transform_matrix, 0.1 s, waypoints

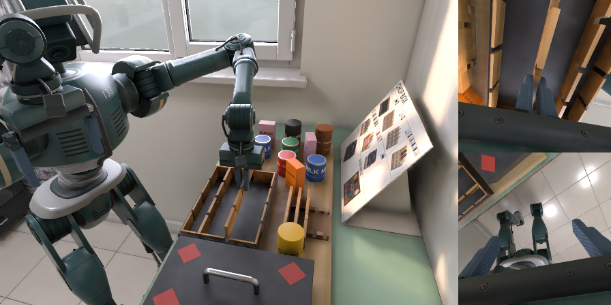R 313 -161 342, 0 0 -100, 0 -100 0, 110. L 422 210 91, 0 0 -100, -93 -36 0, 7. Base. Camera 832 -353 638, -53 66 -53, 80 60 -5
right matrix: 1.000 0.000 0.000 0.313 0.000 -1.000 0.000 -0.161 0.000 0.000 -1.000 0.342; gripper: 0.110
left matrix: 0.357 -0.934 0.002 0.422 -0.934 -0.357 -0.001 0.210 0.002 -0.001 -1.000 0.091; gripper: 0.007
base: 0.000 0.000 0.000

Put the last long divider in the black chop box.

right matrix: 1.000 0.000 0.000 0.314 0.000 -1.000 0.000 -0.161 0.000 0.000 -1.000 0.342
left matrix: 0.356 -0.935 0.008 0.422 -0.935 -0.356 0.007 0.210 -0.004 -0.010 -1.000 0.089; gripper: 0.000
